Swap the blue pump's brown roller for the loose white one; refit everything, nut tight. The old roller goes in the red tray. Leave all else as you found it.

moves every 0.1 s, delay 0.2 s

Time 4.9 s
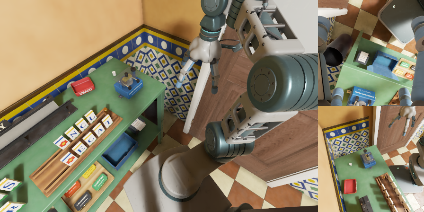C554 R534603363500600500415500447160t500407658i593500658m500593658r407500658e550547296

hold
B505500504
B516500512
B526500521
B526501522
B515500514
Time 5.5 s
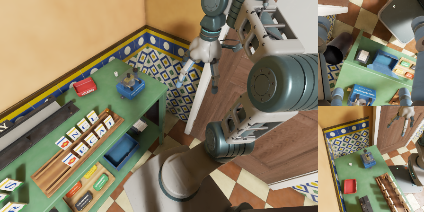C554 R533603363500600501415500447160t500407658i593500658m500593658r407500658e551547295

hold
hold
hold
hold
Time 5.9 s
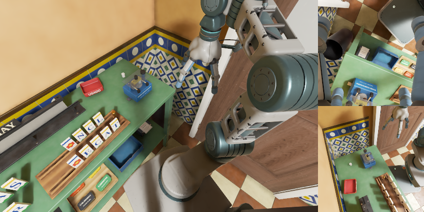C554 R534603363500600500415500447160t500407658i593500658m500593658r407500658e550547297

hold
R488500505500501500500t500503500i497500500m500497500r503500500
R474501512500503500500t500512500i488500500m500488500r512500500e500500520
R460502519500504500500e498501531
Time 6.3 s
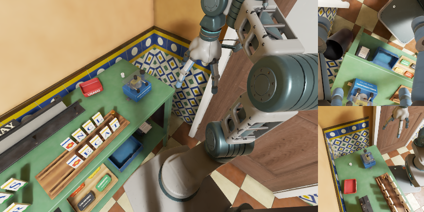C554 R533603363500600500415500448160t500407658i593500658m500593658r407500658e550547297

R454503521500505500500t500511500i489500500m500489500r511500500e491502535
R449503523500505500500t500511499i490500499m500490499r510500499
R448503524500505500500t500511500i489500500m500489500r511500500
R449503524500505501500t500511500i489500500m500489500r511500500
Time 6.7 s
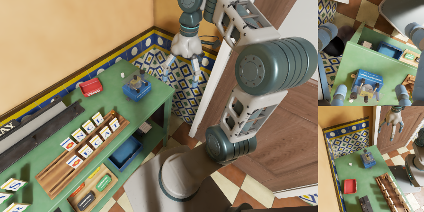C554 R516604371501600500412500453141t500420658i580500658m500580658r420500658e548548308

R450502523501505501500t500512500i489500500m500489500r511500500
R452501522501505501500t500511500i489500500m500489500r511500500
R458500520501504500500t500504500i490500500m500490500r510500500
R467500516500503500500t500504500i496500500m500496500r504500500
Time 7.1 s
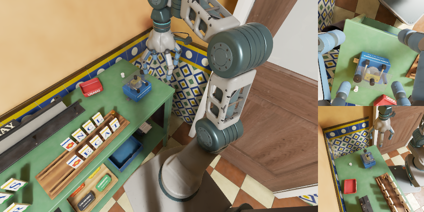C554 R495605380500600500408500460114t500435658i568500658m500568658r432500658e537549322

R477500511500503500500t500501500i500500499m500500499r500500499
R488499505t500507499i493500499m500493499r508500499
Rt500501500i499500500m500499500r501500500
Rt500507500i489500500m500489500r511500500
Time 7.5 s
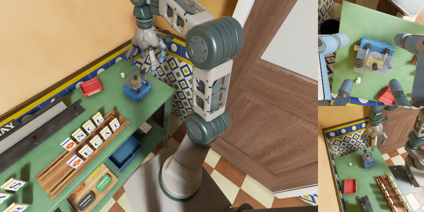C554 R482606386501600499407500464103t500440658i562500657m500562657r438500657e526549330

Rt500498500i501500500m500501500r499500500
Rt500498500
R499501503500505500500t500510500i491500500m500491500r509500500
R496504507500516500500i488500500m500488500r512500500
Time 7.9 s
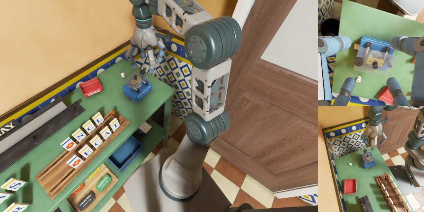C554 R482606386500600500407500464093t500443657i556500657m500556657r444500657e525550331

R493506510500529500500t500512500r512500500
R492507511500542500500t500512500i488500500m500488500r512500500e494507508
R493507511501550500500t500512500i488500500m500488500r512500500e493508508
R494507511501552500500t500512500i488500500m500488500r512500500e493512509
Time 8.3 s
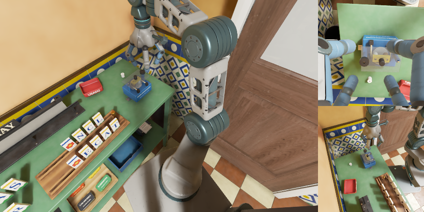C554 R480608389500600499400500494073t500454658i547500657m500547657r454500657e524550332

R493508511500552500500t500505500i489500500m500489500r511500500e491513510
R493509509500552500500t500505500i495500500m500495500r505500500e489509508
R495509508501552500500t500501500r501500500e490508506
R495509508501552500500t500507498i492500497m500492497r508500497e491506505
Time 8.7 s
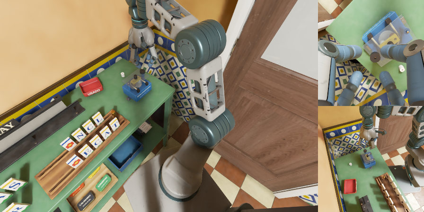C554 R477611394500600499424501564048t500466658i533500657m500533658r467500658e520555336

R496509508500553500500t500501500i499500500m500499500r501500500e490507507
R495508507500553500500t500506498i491500497m500490497r510500497
R496508506500552500500t500498501i502500501m500502501r498500501
R497508505501552500500t500504499i494500498m500494498r506500498
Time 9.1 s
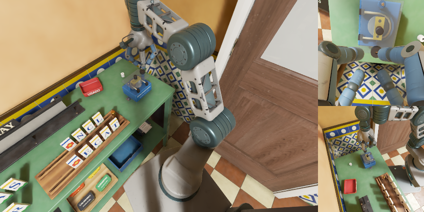C554 R475614397500600500490500600039t500471657i529500656m500529656r471500656e516558339

R498508504500552499500t500498501i503500502m500504502r496500502
R498508503500552499500
R498508503500552500500i504500502
R499507502501552500500
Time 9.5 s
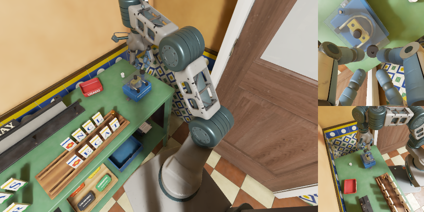C554 R474618399500600499562501579036t500472657i527500656m500527656r473500656e510561343

R499506500500552499500r499500500
R499505500500552499500e490504505
R499505501500552499500e497505502
R501504500500553500500e501503500
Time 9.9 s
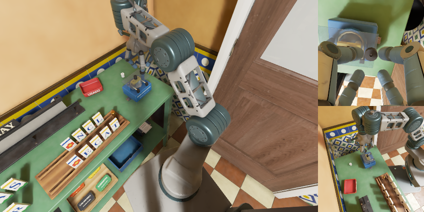C554 R473620400500600500599500514040t500470657i530500658m500530658r470500658e505564346

R501503500500547500500e501502500
R499502500500537500500
R499500500500523500500e500500500
R499500500500510500500
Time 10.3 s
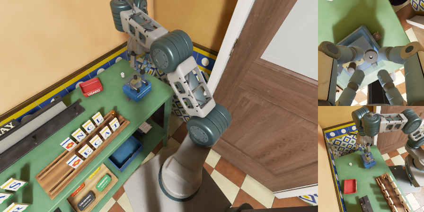C554 R474622400500600500584500446040t500470657i530500658m500530658r470500657e504566346

R501500500
hold
hold
R501506499500500500500
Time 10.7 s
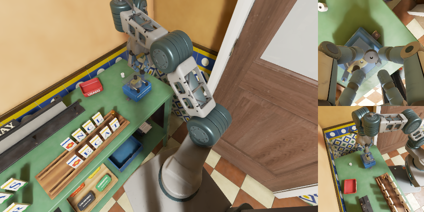C554 R473622400500600500575500434040t500470657i530500658m500530658r470500657e504566346

R501513499
R501516499
R500514500e504515499
R500511500
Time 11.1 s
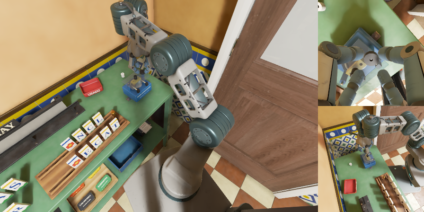C554 R474626400500600500575500434040t500470657i530500658m500530658r470500657e504569346

R501508499500501500500t500504500i495500500m500495500r505500500
hold
R499502500500500500500t500505500i495500500m500494500r504500500
R499500500500499500500t500505500i494500500m500495500r504500500
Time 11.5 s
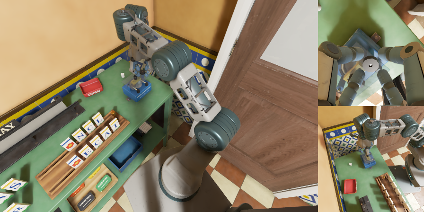C554 R474630400500600500575500434037t500472657i528500658m500528658r473500657e505574346

Rt500505500i495500500m500495500r505500500
Rt500505500i495500500m500495500
Rt500500501i500500499m500494500r505500500
Rt500505498i491500496m500492497r507500497
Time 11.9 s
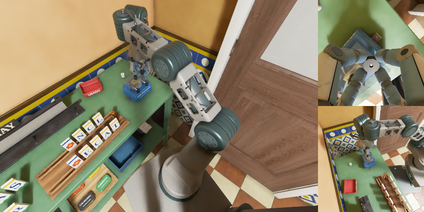C554 R474630400500600500575500434026t500478658i523500658m500522658r478500657e505574346

Rt500516491i474500486m500476486r523500487
Rt500526484i461500474m500463474r536500475
R500500500500494500500t500520489i468500481m500470481r529500482
R500500500500483500500t500521488i467500479m500469479r529500481
R500499501500468501500t500519490i469500481m500471482r527500483
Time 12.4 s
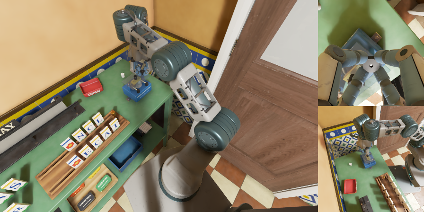C554 R474630400500600500576499435021t500480657i521500657m500520657r481500656e505574346

R500499501500454501500
R500499500500446501500t500520489i467500480m500469480r529500482
R500499500500443501500t500523487i464500476m500465476r533500478
R500499500500443501500t500525484i460500472m500462472r536500474
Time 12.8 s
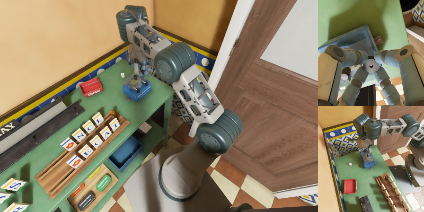C554 R474630400500600500598500481021t500480657i521500657m500520657r481500656e507574345

R500499500500443501500t500526483i459500470m500461470r538500472
R500499500500443501500
R500499500500443500500t500526484
R500499500500443500500
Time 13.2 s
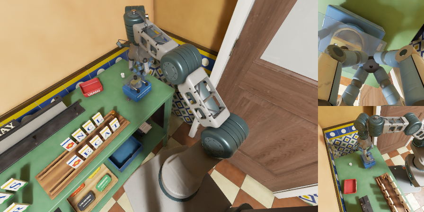C554 R474630400500600500580500560020t500480656i520500657m500519657r481500656e511574342

R500499500499443500500
R500499500499443501500
R499499500499443501500e503507503
R500499500500443500500
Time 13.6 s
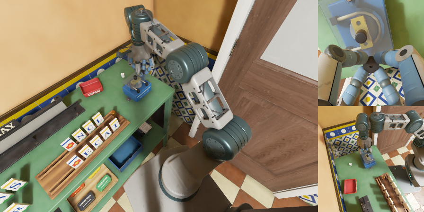C554 R474630400500600500509500600020t500480656i520500657m500519657r481500656e515573342

R499499499500443500500
R499499499500443500500
R500499500500443500500e498508503
R500499499500443500500
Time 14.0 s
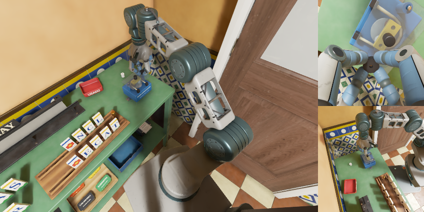C554 R474630400500600500441499580020t500480656i520500657m500519657r481500656e518573343

R500499499500443500500
R500499499499443500500
R500499499500443499500
R500499499500443500500
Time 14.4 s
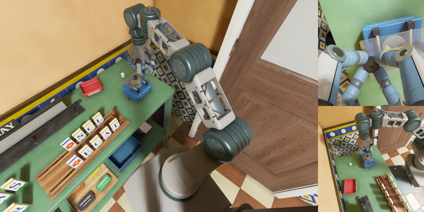C554 R474630400499600500400499500020t500480656i520500657m500519657r481500656e519574344

R500499499500443500500
R500499500500443500500
R500499500500443500500
R500499500500444500500
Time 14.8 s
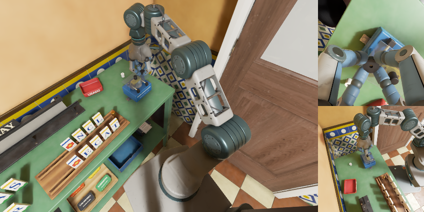C554 R474630400500600500433500426020t500480656i520500657m500519657r481500656e520574348

R500499500500444500500
R500499500500449500500
R500499500500460500500
R500499500500475500500
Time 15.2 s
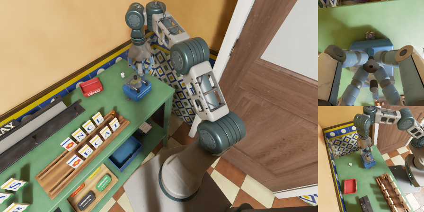C554 R474630400500600500509500400020t500480656i520500657m500519657r481500656e519574353

R500499500500489500500
hold
Rt500521488i466499477m501467477r532499478
Rt500517491i470499482m501471481r528499482
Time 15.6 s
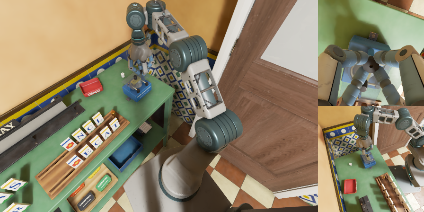C554 R474630400500600500540500408020t500480656i520500657m500519657r481500656e518574355

Ri470499482m501471481r528499482
Ri470499482m501471481r528499482
hold
R500498500
hold
Rt500519490i468499480m501469480r530499481
Rt500522488i465499476m501465476r533499477
Rt500524486i461499472m501462472r537499473
Rt500520489i468499479m501468479r530499480
R500498500500501500500t500507497i488500495m500489495r511500495
R500498500500504500500t500499500i501500500m500501500r499500500
R500499500500512500500t500497500i503500500m500503500r497500500
R500499500500523500500t500496500i504500500m500504500r496500500
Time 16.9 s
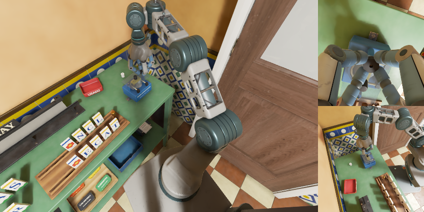C554 R474630400500600500538500407022t500479656i521500657m500520657r480500657e518574355

R500499500500537500500m500502499e504498488
R500500500500548500500t500499500i503500500m500503500r497500500
R501500499500553500500t500499500m500503500
R500500500501554500500t500498500r498500500
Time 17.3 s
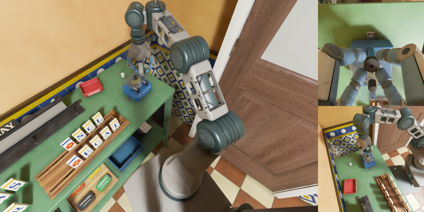C554 R473629400500600500498500400029t500475657i525500658m500524657r476500657e519573353

R500500500501554500500t500498501i501500500
R500499499500554500500r498500501
R500500500500554500500
R500500500500554500500
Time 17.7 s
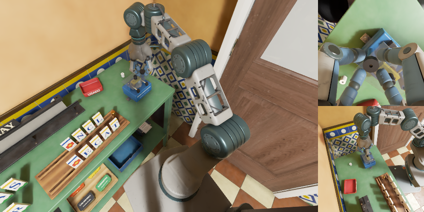C554 R474629400500600500427500431034t500474657i526500658m500526657r474500657e519573348

R500499500500553500500
R500499500500553499500
R499500500500554499500
R499500500500554500500e499502499
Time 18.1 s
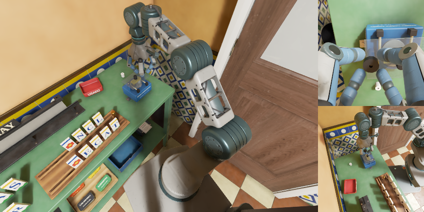C554 R474629400500600500400500503034t500473658i527500658m500527657r473500658e519572345

R500499500500553500500e501502502
R501500501500554500500e500503501
R500500500500554500500e500500500
R499500499500554500500e500499500
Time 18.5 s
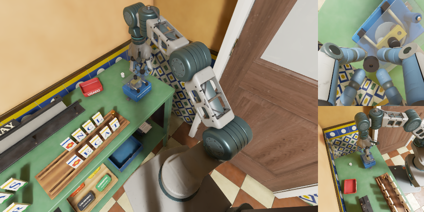C554 R474629400500600500431500573034t500473658i527500658m500527657r473500658e518573344

R500500500500554500500e501498501
R500500500500554500500
R500500500500554500500
R500500500500554500500
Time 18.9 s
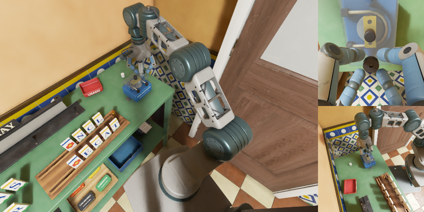C554 R473630400500600500503500600034t500473658i527500658m500527657r473500658e518573344

R500500500500554500500
R501501500500554500500
R500501500501554500500e503489499
R499500499501554499500e509479501
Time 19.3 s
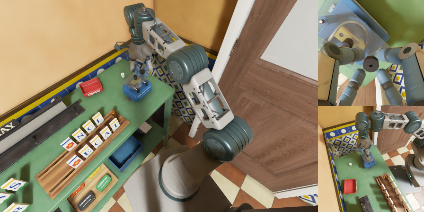C554 R474630400500600499573501568034t500473658i527500658m500527657r473500658e516574343

R501499499500554500500e507486501
R500499500500553500500
R500500501500551500500
R500500500500549500500
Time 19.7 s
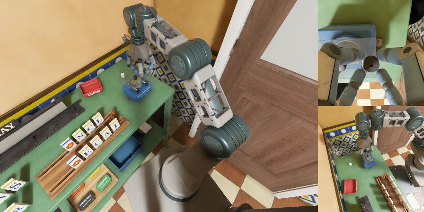C554 R474630400500600500600500496034t500473658i527500658m500527657r473500658e517570343

R500501499500542500500
R500500499500533500500t500503500i497500500m500498500r503500500
R500500500500521500500t500505500i495500500m500495500r506500500
R500500500500509500500t500505500i495500500
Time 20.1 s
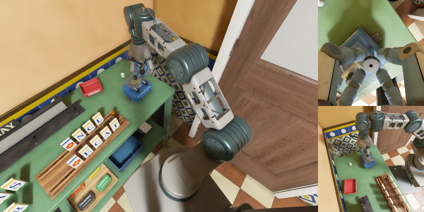C554 R473630400500600500577500436034t500473658i527500658m500527657r473500658e516573343

R500500500500495500500t500505500i495500500m500495500r506500500
R500500500500481500500t500505500i495500500m500495500r506500500
R500500500500465500500t500501500i499500500m500495500r506500500e499498500
R500500500500451500500t500505497i492500496m500493497r508500496
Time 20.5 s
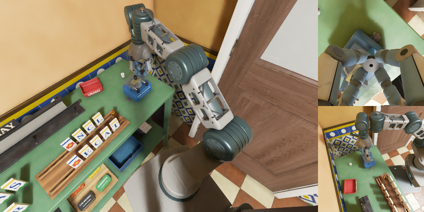C554 R474630400500600500572500431024t500479658i522500658m500522657r479500658e515574343

R500500500500444500500t500513493i481500490m500482490r519500489
R500500500500443500500t500519489i470500482m500472483r528500482e503501501
R500499500500443501500t500519489i470500481m500472482r529500481e500504500
R500499500500443501500i471500482e500508501
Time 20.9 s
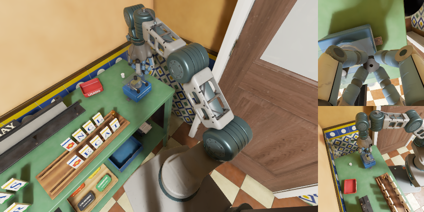C554 R474630400500600500600500494020t500480657i520500657m500520657r481500658e516573343

R500498500500443500500t500518490e501509503
R500498500500443500500r528500482
R500498500500443500500
R499498500500443501500
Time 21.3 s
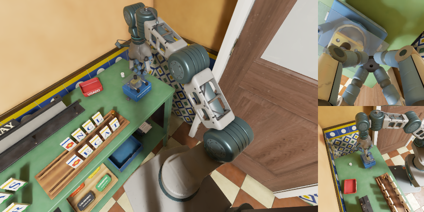C554 R474629400500600500571500570019t500481656i520500657m500519657r481500657e517574343

R499498500500443501500
R499498500500443500500
R499498500500443500500
R499498500499443500500
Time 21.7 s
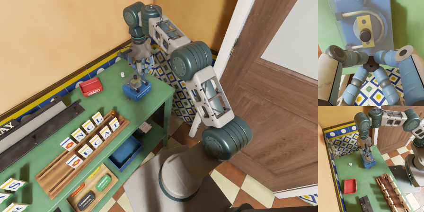C554 R474629400500600500497500600019t500481656i520500657m500519657r481500657e519573345

R499497500499443500500
R499497500500443500500
R500497499500443501500
R500497499500443501500
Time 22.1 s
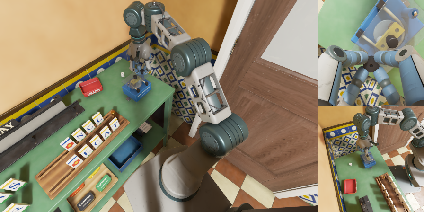C554 R474629400501600500424500564019t500481656i520500657m500519657r481500657e519573349

R499497499500443500500
R499497499500443499500
R500497499500443499500
R500496499499443500500e498494504
